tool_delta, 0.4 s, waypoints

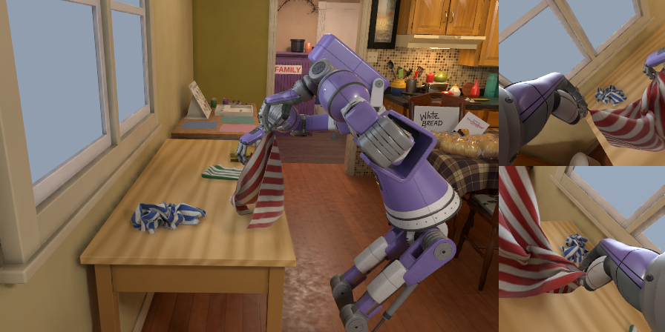R 8 461 1505, -12 99 -5, -90 -12 -41, 1, tips 16 42 122, 21 58 125, 4 60 124, -13 55 122. L 70 261 1209, -24 97 7, 93 25 -26, 0, tips 16 -45 121, 21 -57 124, 4 -54 124, -13 -53 121. Base. Camera 1450, 1 30 95, 100 -2 0

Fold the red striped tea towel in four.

R469471438500500501499t501510496i499493498m500497499r500501500 L484505510498501506501t501493497i499506498m500500500r500500500 B500500500
